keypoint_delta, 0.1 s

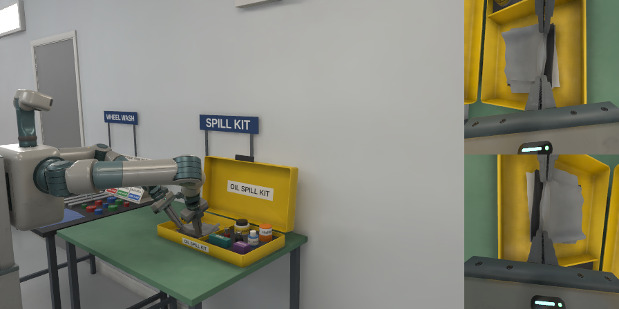R -169 652 1742, 7 90 44, 69 -36 63, 2. L -270 649 1836, 54 84 2, -50 34 -80, 3. Base. Camera 697, 0 16 99, 100 1 0

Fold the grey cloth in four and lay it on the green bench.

R503494503502498503496501497 L502495502503498505498501498 B500500500
